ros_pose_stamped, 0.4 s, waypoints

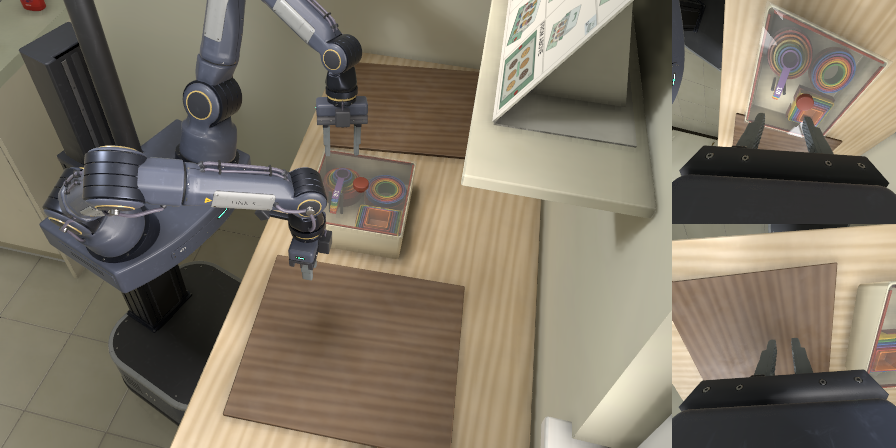R 507 -25 148, 0 0 -100, -37 93 0, 21. L 395 260 200, 15 -19 -97, 80 60 0, 54. Base. Camera 962 -603 1143, -36 54 -76, 83 56 0
right_pose: {position: {x: 0.5069, y: -0.0254, z: 0.1477}, orientation: {x: 0.188, y: -0.982, z: 0.000, w: 0.000}}
right_gripper: {position: 0.0211}
left_pose: {position: {x: 0.3953, y: 0.2597, z: 0.1998}, orientation: {x: 0.446, y: 0.887, z: -0.054, w: 0.109}}
left_gripper: {position: 0.0540}
base: {forward: 0.0000, left: 0.0000, turn_left: 0.000}

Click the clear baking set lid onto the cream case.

finished: true
